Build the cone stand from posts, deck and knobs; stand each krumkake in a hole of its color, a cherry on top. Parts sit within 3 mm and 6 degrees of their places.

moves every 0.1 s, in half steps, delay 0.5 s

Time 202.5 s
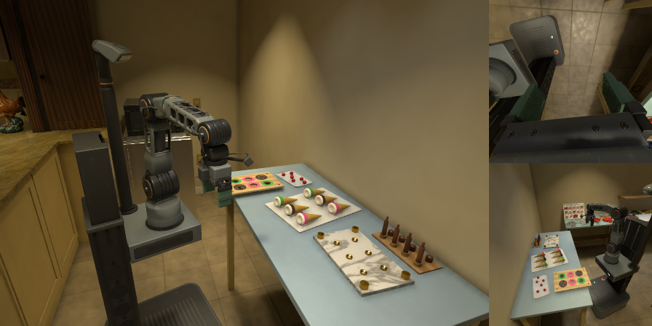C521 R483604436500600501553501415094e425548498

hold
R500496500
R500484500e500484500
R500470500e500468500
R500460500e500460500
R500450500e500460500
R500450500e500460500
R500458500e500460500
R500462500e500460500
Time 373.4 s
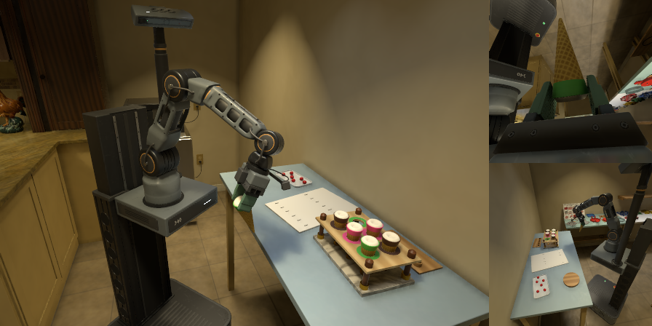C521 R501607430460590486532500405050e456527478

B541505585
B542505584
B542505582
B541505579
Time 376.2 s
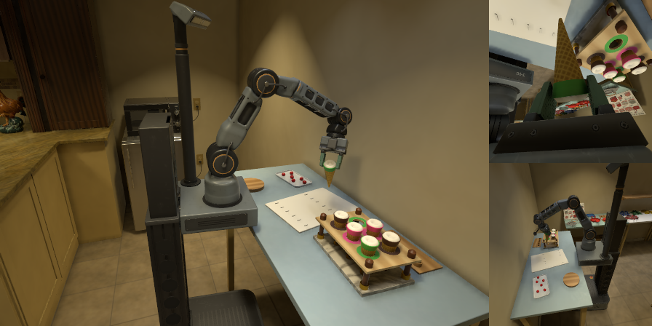C521 R585606501479590461588500453050e519527505

R542528422480504511500
R531534444487502508500
R517534470491500503500
R506520489
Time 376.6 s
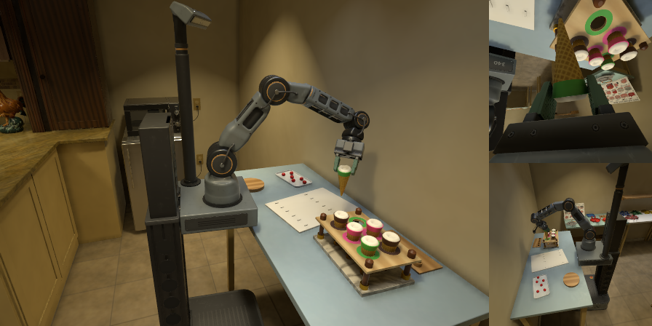C521 R595605484471582450587501450050e530534502

hold
R500502500
hold
R500504500
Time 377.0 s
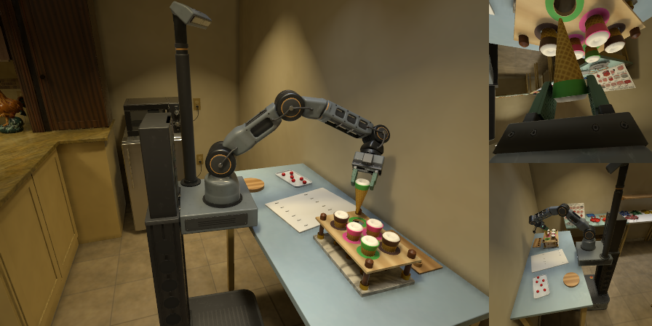C521 R604610467463571441585501448050e542546497

R500520500
R500540502502500502500
R500554502
R502560500
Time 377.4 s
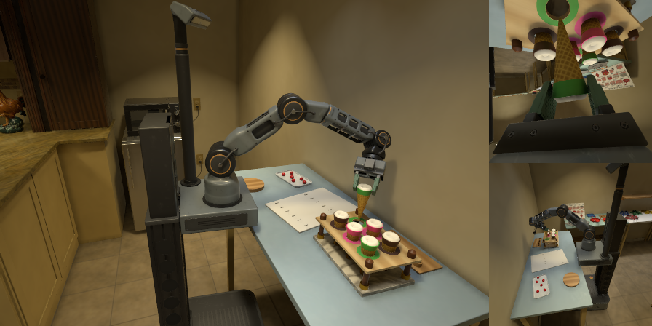C521 R605613466463570439585500448050e544548497

R500562500
R500556500
R500542500
R500528500
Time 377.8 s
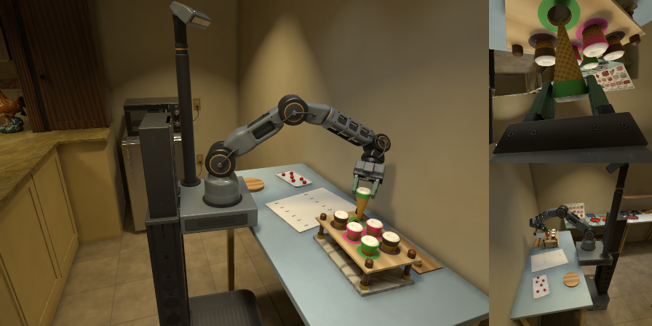C521 R604618466463570439585501448050e545550497

R500518500
R500514500
R500508500
hold
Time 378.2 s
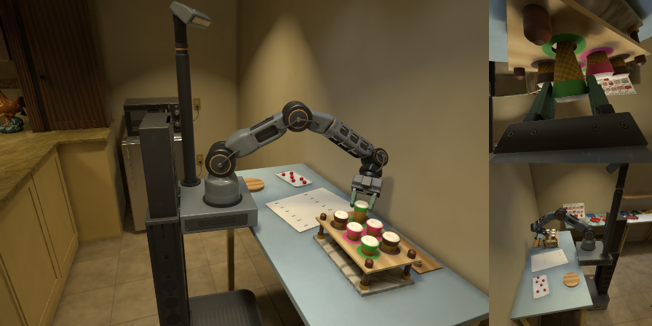C521 R605631466462570439585501448050e549555497

hold
R500500500500500500511
hold
hold
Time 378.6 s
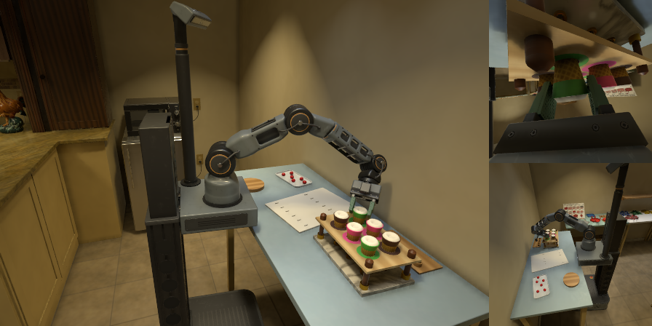C521 R604636466462570440585501448050e550558497

hold
hold
hold
hold
hold
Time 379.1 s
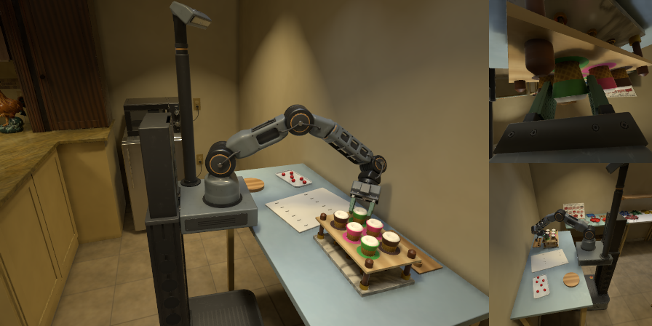C521 R604636466463570440585501448050e550558497

hold
hold
hold
hold
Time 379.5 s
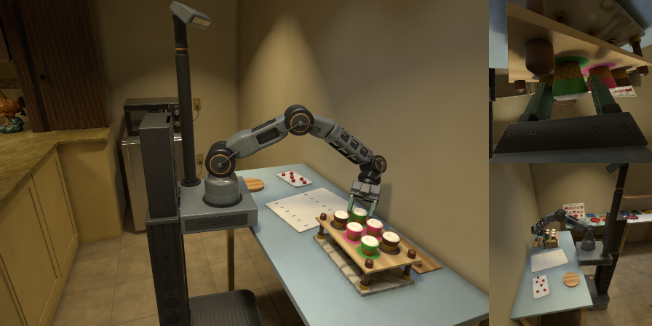C521 R604636466463570440585501448061e550558497

hold
R500476500
R499452504500500500495
R494448523502500498500
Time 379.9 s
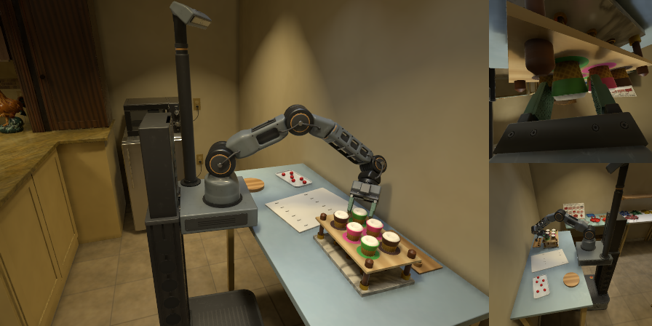C521 R604636466463570440585501448061e550558497

R489456547507500497500
R483468572509500493500
R475480593513500492495
R474490603515500492500
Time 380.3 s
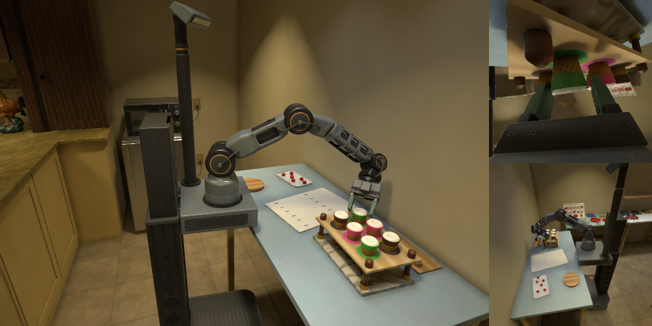C521 R605633466463570440585501448061e550557497

R474496605515502492495
R475502607515502492500
R475504607516500490495
R473506607514500490500
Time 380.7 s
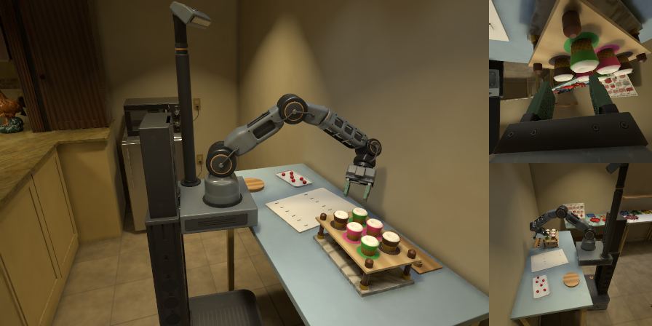C521 R601624478466575443586500448052e544549501

R473508607515500492495
R475512607515500492500
R476514606516500490500
R476514606516500490500
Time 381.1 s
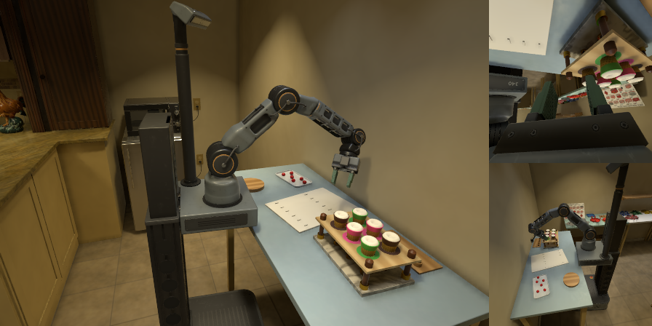C521 R596623502470583452585501448043e538542509

R474516605515500492500
R474518605515500492500
R476520606515500492500
R476522606516502490500
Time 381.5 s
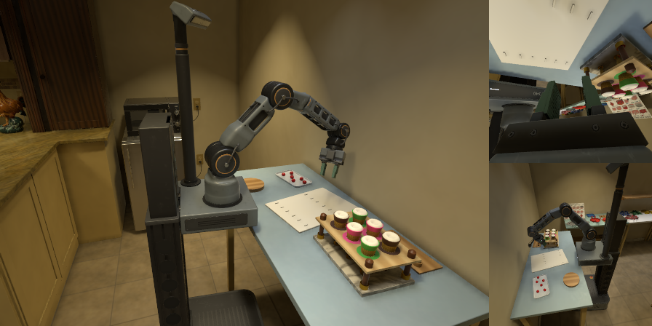C521 R590625525477589461586500448037e533539517

R476524606516502490500
R476524604515500492500
R476528604515498492500
R478532604516500490500
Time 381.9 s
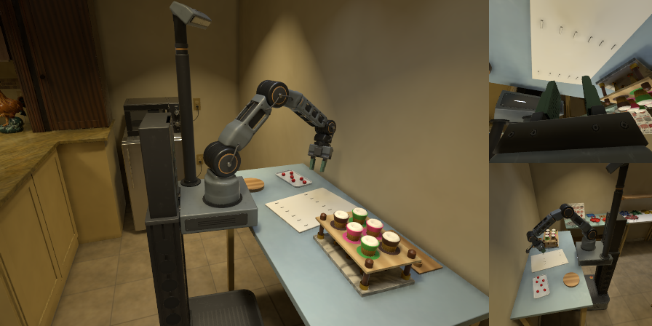C521 R584629549483594471586500448037e529539525

R476536602515500492500
R477540600515500492500
R479544596514500490500
R480554588513500492500
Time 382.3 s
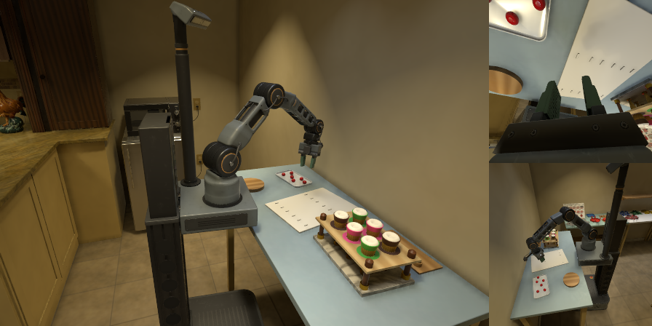C521 R578634572489598482585500448037e527542533

R484562576511500494500
R490558551509500495500
R496548526
R501526508
